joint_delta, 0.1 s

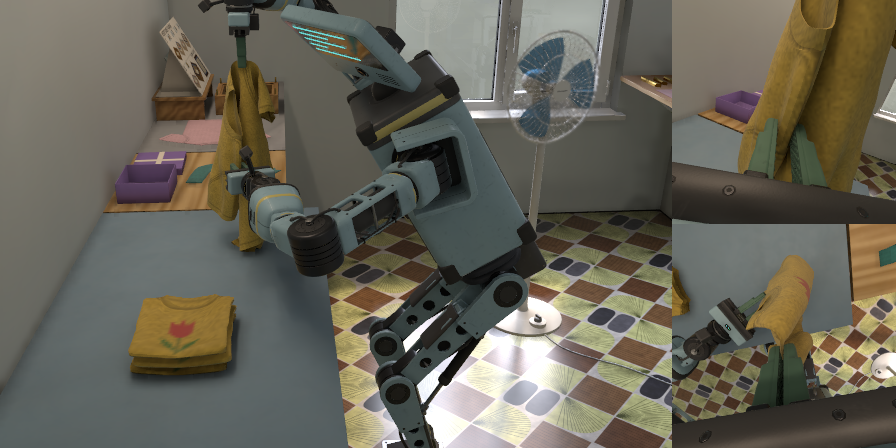R joints 171 8 -104 57 136 -112 52, 477 -60 488, 0 0 -100, 1 -100 0, 2. L joints 104 46 -85 121 -15 -6 -89, 497 -15 234, 35 -93 0, -93 -35 -1, 15. Torso joints 359. Base. Camera 349 1770 853, -5 -92 -40, -100 5 0

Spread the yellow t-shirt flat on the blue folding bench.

R500500500499500500500501 L494498502499497494498500 B500500500
